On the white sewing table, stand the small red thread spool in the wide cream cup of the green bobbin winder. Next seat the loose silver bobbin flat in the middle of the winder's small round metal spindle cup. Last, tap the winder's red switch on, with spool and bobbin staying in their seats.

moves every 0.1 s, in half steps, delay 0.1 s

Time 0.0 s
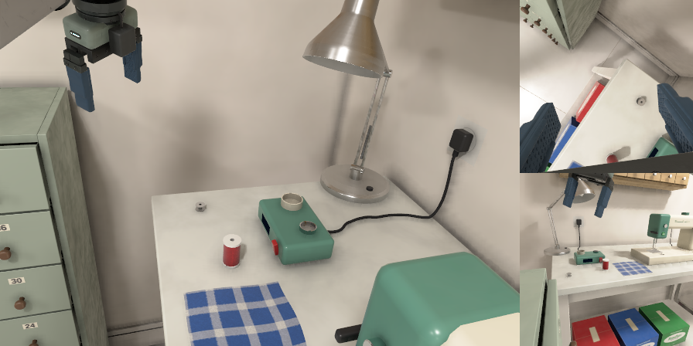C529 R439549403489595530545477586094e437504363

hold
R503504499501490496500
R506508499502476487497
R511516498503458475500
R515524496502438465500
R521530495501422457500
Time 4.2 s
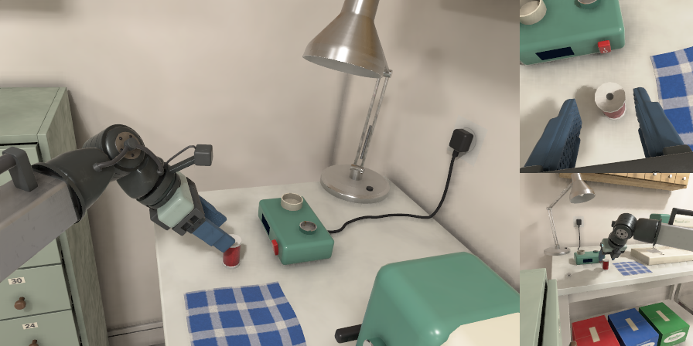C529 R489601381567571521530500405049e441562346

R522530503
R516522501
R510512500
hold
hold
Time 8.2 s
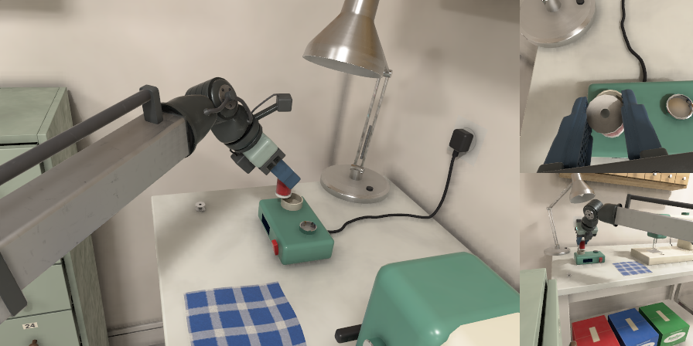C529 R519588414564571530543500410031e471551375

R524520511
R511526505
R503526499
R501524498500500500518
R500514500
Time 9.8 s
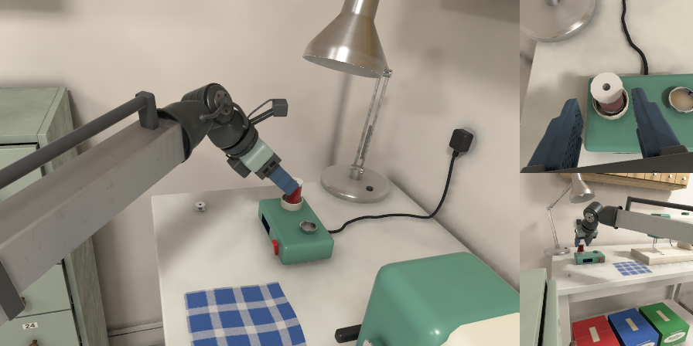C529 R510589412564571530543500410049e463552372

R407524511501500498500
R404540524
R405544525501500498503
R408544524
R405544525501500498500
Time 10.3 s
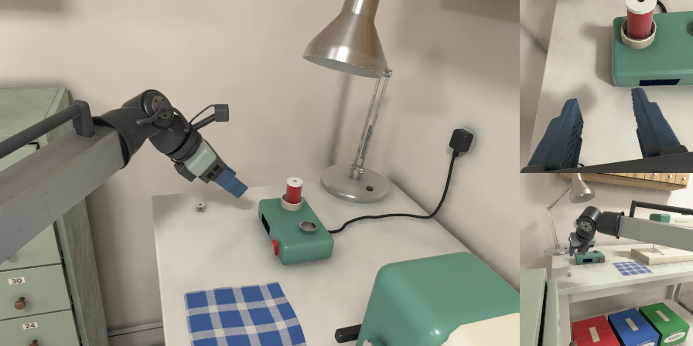C529 R486598416564570531543500410049e441560375

R419538519
R435532516
R455520513500500500500
R474512506
R486506503
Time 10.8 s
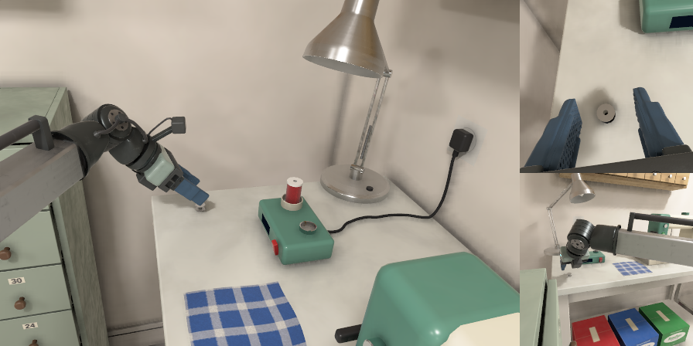C529 R471605420565569531543500410052e427566379

hold
hold
hold
R511516505500500500489
R519530511500500500482
R524536511
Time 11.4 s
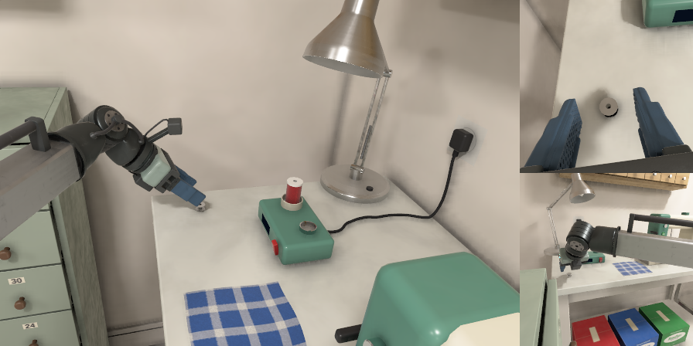C529 R471606421565569531543500410052e427568379

R516528509
R509516504
R503506502
hold
R500500500500500500482
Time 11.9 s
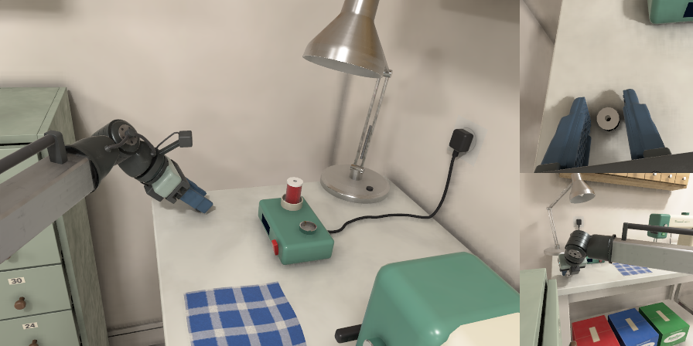C529 R475612422565569531543500410034e431573381

hold
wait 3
R500500500500500500495
hold
hold
R508478496500502500500
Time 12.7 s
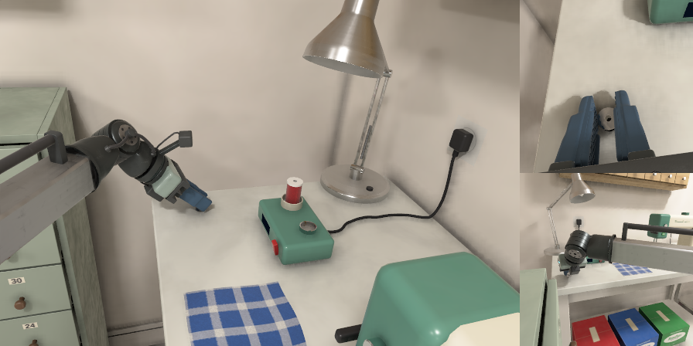C529 R475612422565569531543500410019e431573381

R517454490500504500500
R536440476500506500500
R555442465500508500500
R574452452500508500500
R581468446500508500500
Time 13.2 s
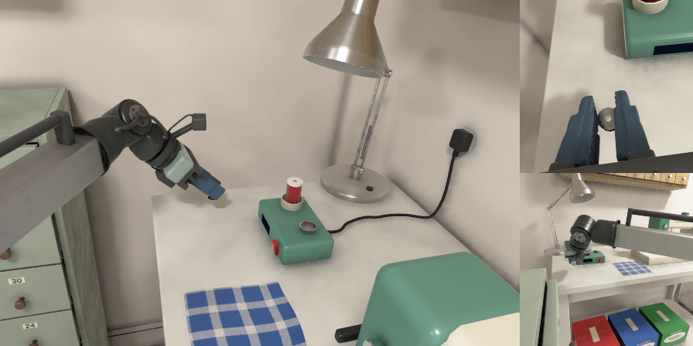C529 R484600417566569528538500408019e436563378

R588478442500508500500
R586480445500508500500
R590482443498508499500
R590486443498508499500
R581494449501508498500
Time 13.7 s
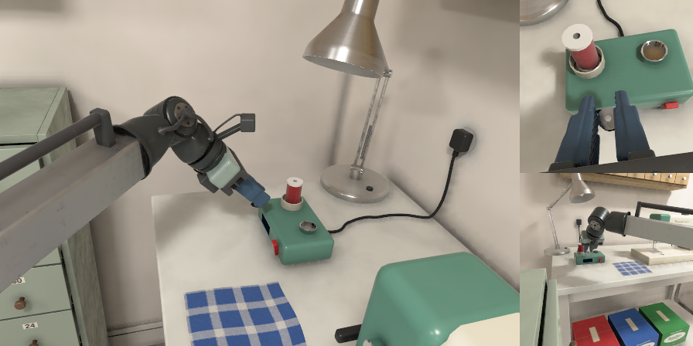C529 R506594402568570523532500405019e455557368

R573498453501508498500
R554504464
R537504474500504500500
R518502488500502500500
hold
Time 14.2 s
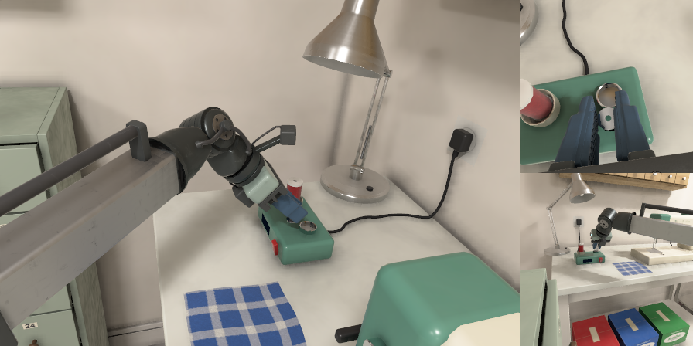C529 R521594392569569520527500404019e469557360

hold
R500500500
R503500502
R520502506
R536506511
R538512509
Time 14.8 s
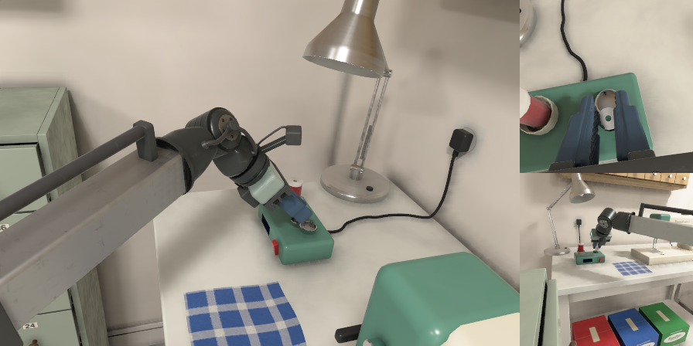C529 R525595394570569520527500404019e473558361

R526518508
R512520504
R506522502500500500512
R500514500
hold
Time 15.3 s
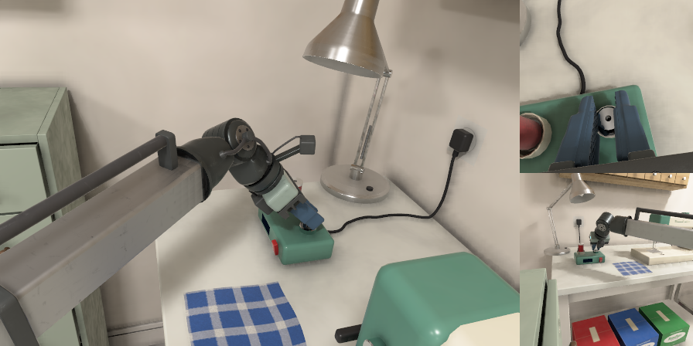C529 R529599395569569520527500404019e476561362

hold
hold
hold
hold
hold
R488480496
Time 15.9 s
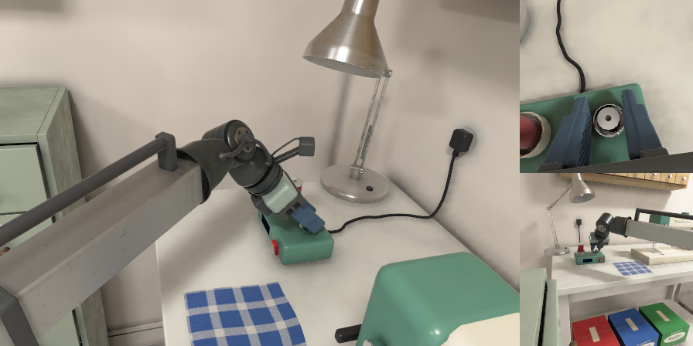C529 R528599395569569520527500404031e476562362

R478462492502502501500
R474466489515516506500
R480488491530532513500
R480500491541542518500
R478506490542546519500
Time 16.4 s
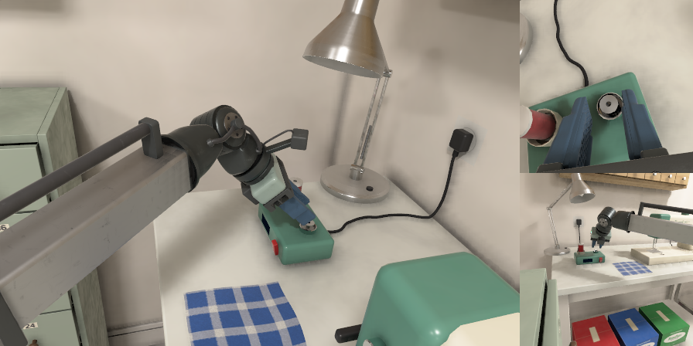C529 R523594393568571519513515402031e472557360

R476510489542548519500
R476510489542550519500
R476510489542550519500
R476510489542550519500
R476510489541550518500
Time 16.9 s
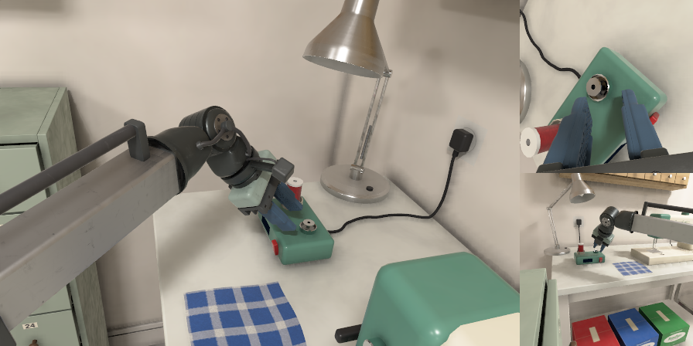C529 R517596390564575519467549419031e469556358

R476510489541552518500
R478510490541552518500
R480510491538550519500
R486512493533542515500
R491514496525534513500
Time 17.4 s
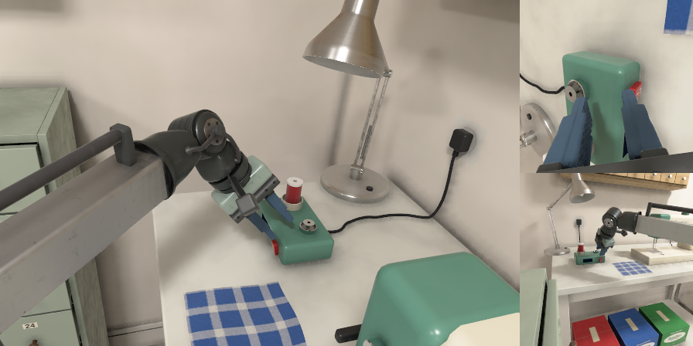C529 R512599387560578518431562463031e466557355

R498522499514520507500
R504530501
R509532501
R511526502
R506516502
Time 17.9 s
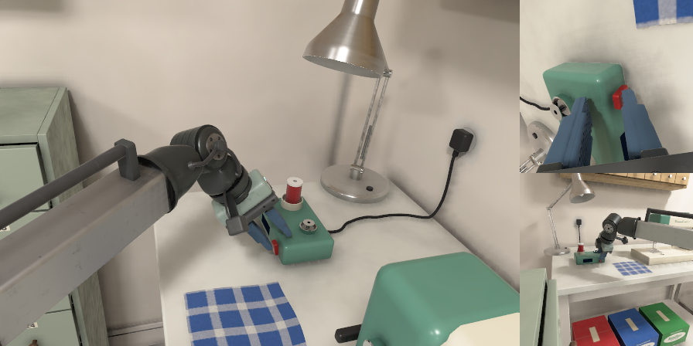C529 R512605387559579518424561478031e466562355

hold
R500500500
hold
R500500500500500500488
hold
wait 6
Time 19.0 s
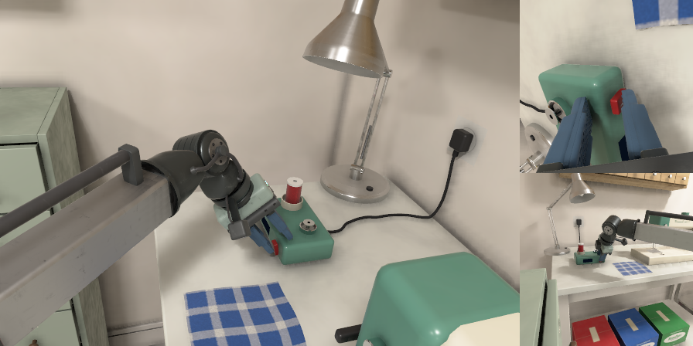C529 R513606387559579518425562477029e467563355

hold
R500506500499500502497
hold
hold
hold
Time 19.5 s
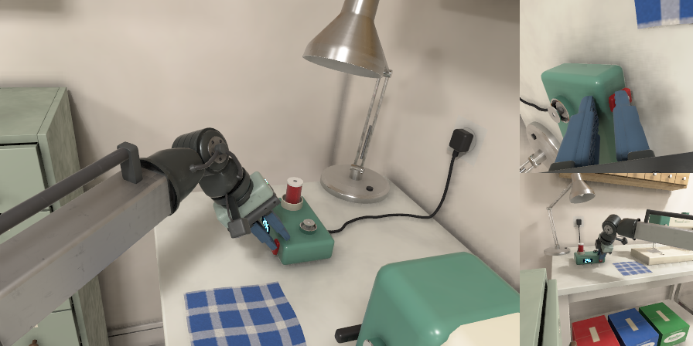C529 R513606387559579518425562477019e467563355

hold
hold
R500500500500500500500
hold
hold
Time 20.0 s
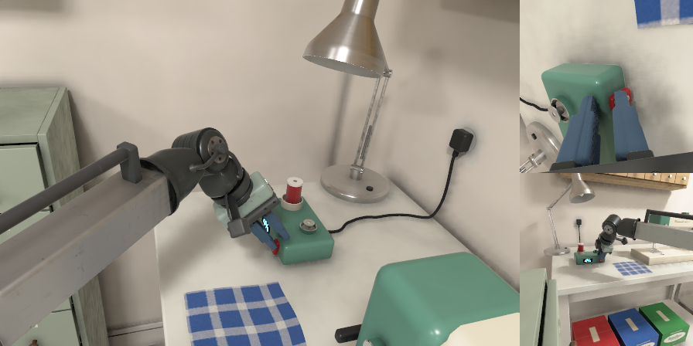C529 R513606387559579518425562477018e467563355

hold
hold
hold
hold
hold
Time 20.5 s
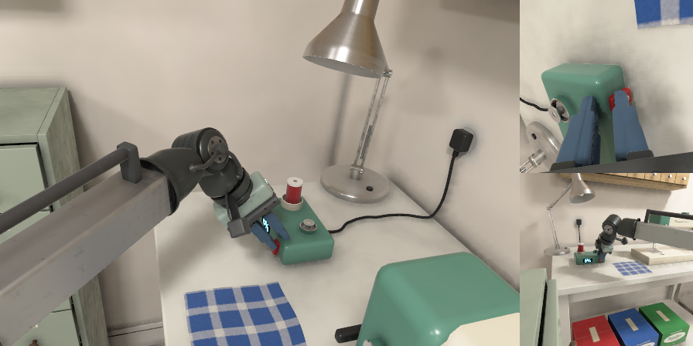C529 R513606387559579518425562477018e467563355

hold
hold
hold
hold
hold
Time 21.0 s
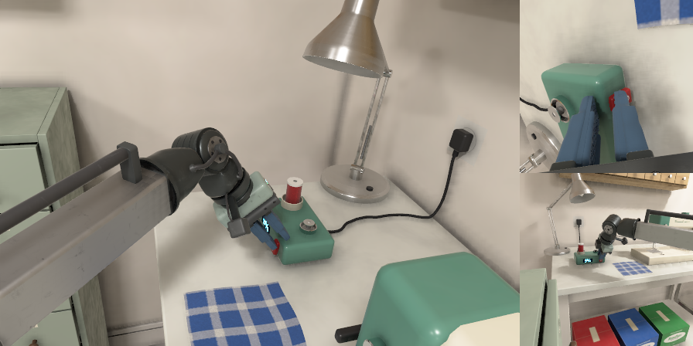C529 R513606387559579518425562477018e467563355

hold
hold
hold
hold
hold
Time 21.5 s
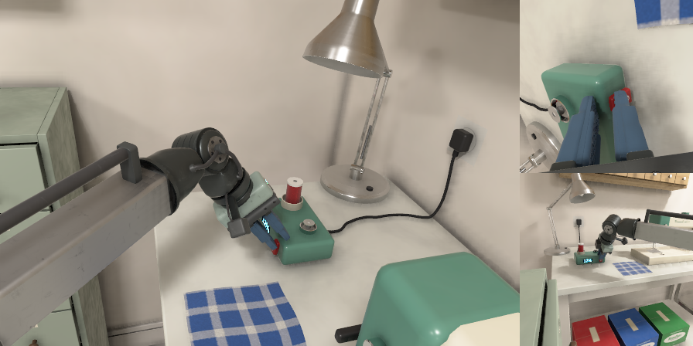C529 R513606387559579518425562477018e467563355

hold
hold
hold
hold
hold
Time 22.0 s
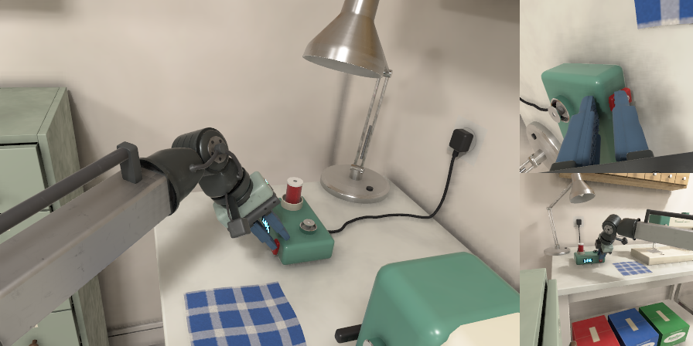C529 R513606387559579518425562477018e467563355

hold
hold
hold
hold
hold
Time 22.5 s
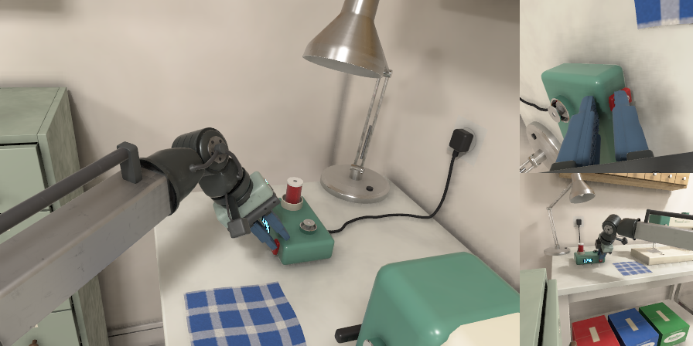C529 R513606387559579518425562477018e467563355

hold
hold
hold
hold
hold
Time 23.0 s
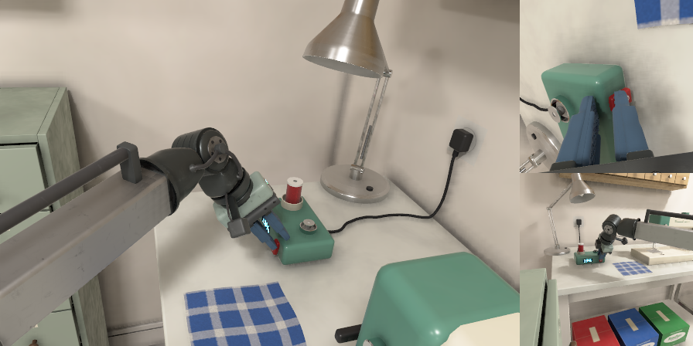C529 R513606387559579518425562477018e467563355

hold
hold
hold
hold
hold
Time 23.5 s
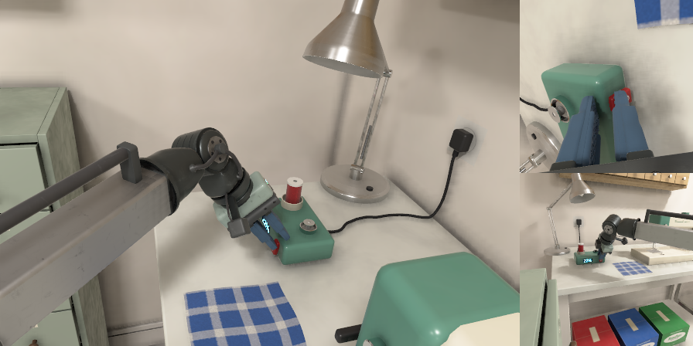C529 R513606387559579518425562477018e467563355

hold
hold
hold
hold
R500500500500500500514
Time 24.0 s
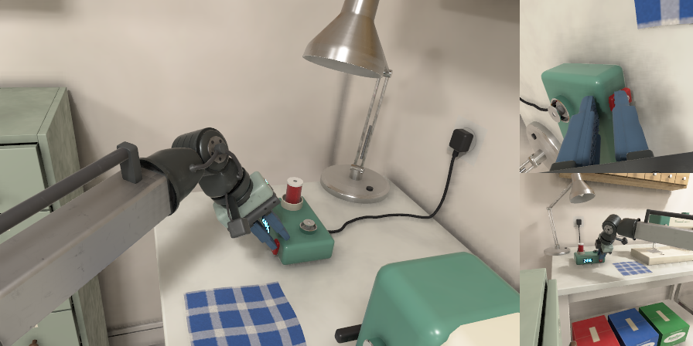C529 R513606387559579518425562477018e467563355

R494492498
R488482496500500500526
R482476495
R477472494500500500540
R466462489500500500539
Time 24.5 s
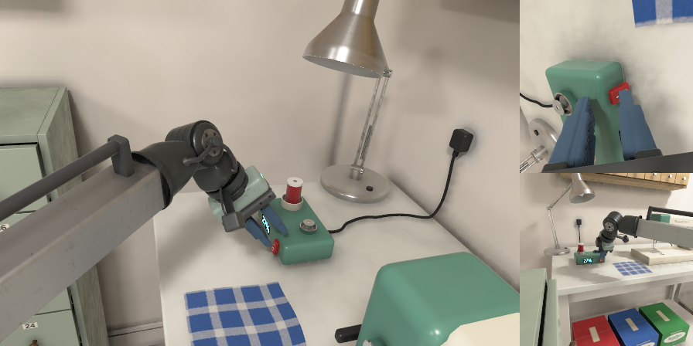C529 R510602386559579518425562477030e465560354

R456452487500500500540
R448444484500500500540
R451446483500500500540
R460456487500500500532
R474474492
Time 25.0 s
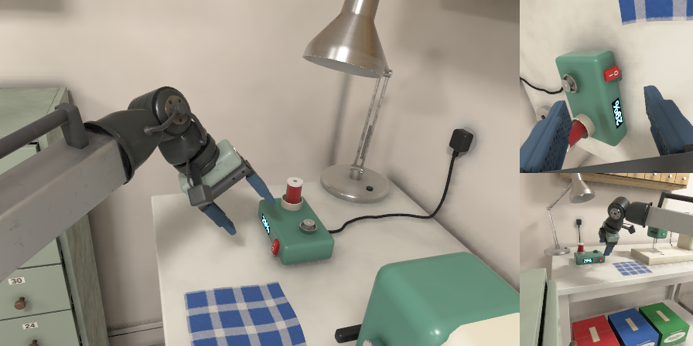C529 R498589383559579518425562477075e455549351

R488486496
hold
hold
hold
hold
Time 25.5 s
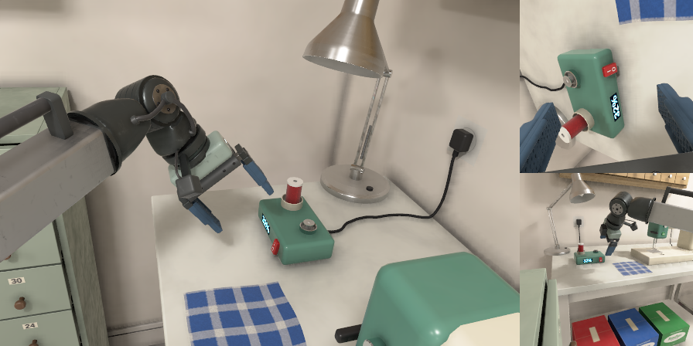C529 R496587382559579518425562477094e451546350

hold
hold
hold
hold
hold
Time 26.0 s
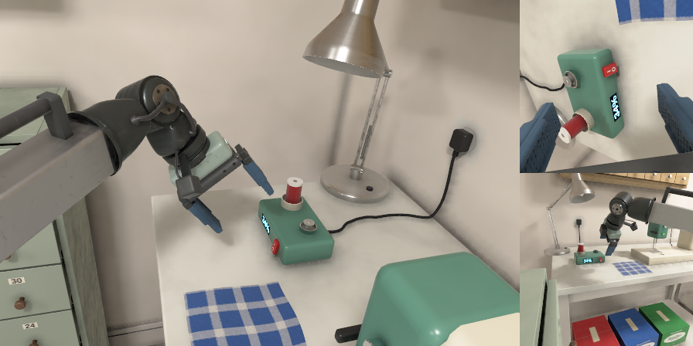C529 R496587382559579518425562477094e452546350

hold
hold
hold
hold
hold
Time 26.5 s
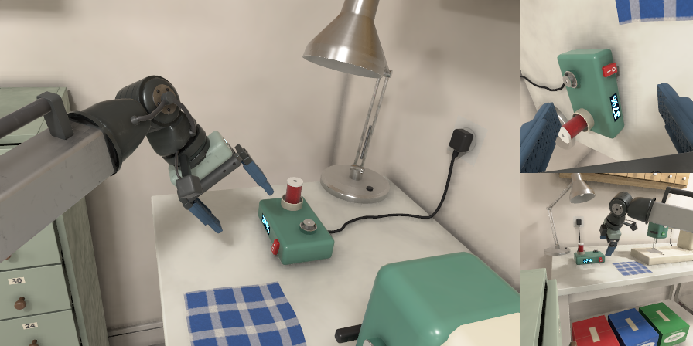C529 R496587382559579518425562477094e452546350

hold
hold
hold
hold
hold
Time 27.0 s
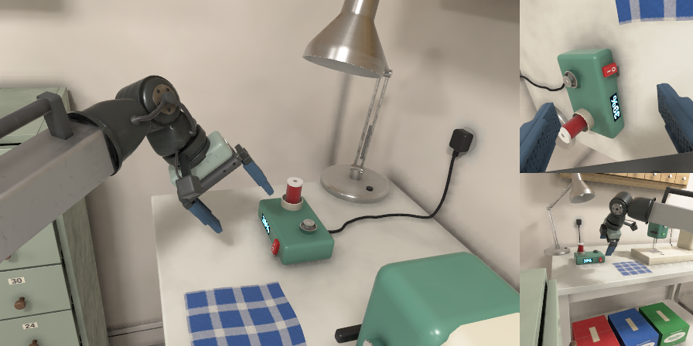C529 R496587382559579518425562477094e452546350

done
